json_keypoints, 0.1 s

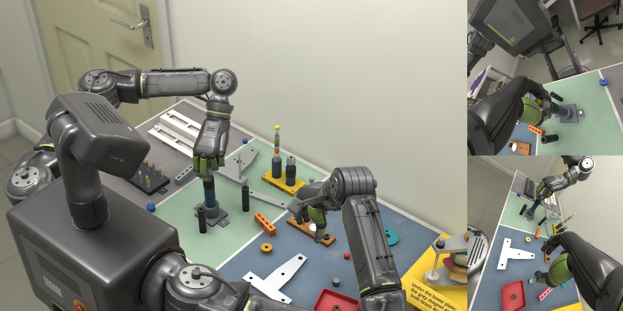R 377 -234 1003, 0 0 -100, 46 89 0, 46, tips 15 17 124, 24 77 125, 7 77 126, -10 40 66, -21 39 60. L 430 101 948, 0 -1 -100, 94 33 -1, 13, tips 14 -33 124, 24 -60 125, 6 -62 125, -10 -43 56, -22 -42 51. Base. Camera -405 -712 1926, 59 51 -62, 63 -77 -3
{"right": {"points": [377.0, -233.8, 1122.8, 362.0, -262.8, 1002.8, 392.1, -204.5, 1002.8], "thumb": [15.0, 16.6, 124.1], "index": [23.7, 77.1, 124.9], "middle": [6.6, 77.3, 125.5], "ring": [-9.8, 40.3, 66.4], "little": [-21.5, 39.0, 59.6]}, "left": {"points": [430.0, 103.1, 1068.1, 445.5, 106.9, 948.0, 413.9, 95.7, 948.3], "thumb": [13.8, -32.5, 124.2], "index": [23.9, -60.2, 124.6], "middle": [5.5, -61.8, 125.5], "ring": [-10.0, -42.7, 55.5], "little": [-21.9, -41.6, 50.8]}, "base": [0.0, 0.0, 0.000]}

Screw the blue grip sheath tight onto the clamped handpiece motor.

{"right": {"points": [376.7, -233.2, 1123.2, 361.9, -262.2, 1003.2, 392.0, -204.0, 1003.3], "thumb": [15.1, 16.7, 124.1], "middle": [6.6, 77.1, 125.5], "ring": [-9.8, 40.3, 66.5], "little": [-21.4, 39.0, 60.1]}, "left": {"points": [429.3, 102.2, 1069.2, 439.3, 103.5, 949.2, 419.2, 99.6, 949.2], "thumb": [14.3, -46.0, 120.1], "index": [22.4, -54.2, 122.3], "middle": [5.5, -51.4, 120.7], "ring": [-10.1, -42.9, 55.2], "little": [-21.2, -40.7, 51.6]}, "base": [0.1, -0.1, 0.000]}
